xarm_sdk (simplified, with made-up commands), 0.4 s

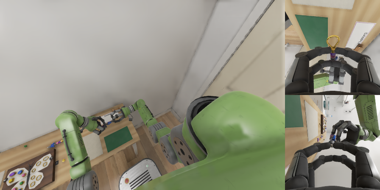R 497 2 134, -3 100 -1, -10 0 99, 4, tips 18 -11 131, 18 9 131, -18 6 129, -18 -5 130. L 475 66 135, 2 -44 -90, 100 2 0, 6, tips 18 12 131, 18 -10 131, -18 -6 129, -18 6 129. Base. Camera 101 -39 799, 56 -32 -76, -50 -87 0
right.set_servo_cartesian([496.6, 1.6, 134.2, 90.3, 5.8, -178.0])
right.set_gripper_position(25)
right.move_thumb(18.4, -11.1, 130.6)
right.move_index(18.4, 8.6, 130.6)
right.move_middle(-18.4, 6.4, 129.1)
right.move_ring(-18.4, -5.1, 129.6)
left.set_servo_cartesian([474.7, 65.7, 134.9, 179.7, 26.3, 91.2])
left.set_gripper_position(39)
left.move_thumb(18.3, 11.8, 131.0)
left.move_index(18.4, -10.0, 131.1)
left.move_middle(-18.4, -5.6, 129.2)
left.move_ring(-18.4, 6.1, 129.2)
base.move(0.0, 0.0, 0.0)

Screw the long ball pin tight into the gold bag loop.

right.set_servo_cartesian([491.6, 1.3, 119.3, 90.6, -49.6, -178.2])
right.set_gripper_position(0)
right.move_thumb(18.4, -5.8, 127.7)
right.move_index(18.4, -1.0, 125.5)
right.move_middle(-18.4, 0.1, 126.0)
right.move_ring(-18.4, 1.8, 125.5)
left.set_servo_cartesian([474.6, 65.6, 134.9, 179.7, 26.3, 91.2])
left.set_gripper_position(0)
left.move_thumb(18.3, 2.6, 124.9)
left.move_index(18.4, 5.9, 120.3)
left.move_middle(-18.4, 5.4, 121.6)
left.move_ring(-18.4, -5.0, 121.6)
base.move(0.1, 0.2, 0.0)
